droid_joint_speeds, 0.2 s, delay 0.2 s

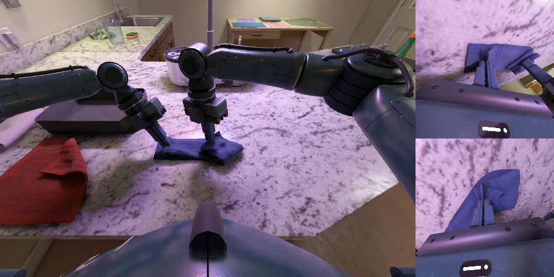R joints 95 9 -92 82 99 -100 111, 442 -6 954, -12 -15 -98, -60 -78 19, 2. L joints 93 48 -97 98 122 -72 47, 433 127 939, -23 -49 -84, 11 -87 48, 3. Torso joints 357. Base. Head 0 46. Camera 110 0 1286, 70 0 -72, 0 -100 0

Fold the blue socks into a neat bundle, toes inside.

[0.00, 0.00, 0.00, 0.00, 0.00, 0.00, 0.00, 1.00, 0.00, 0.00, 0.00, 0.00, 0.00, 0.00, 0.00, 1.00, 0.000, 0.000, 0.000, 0.00, 0.00, 0.00]
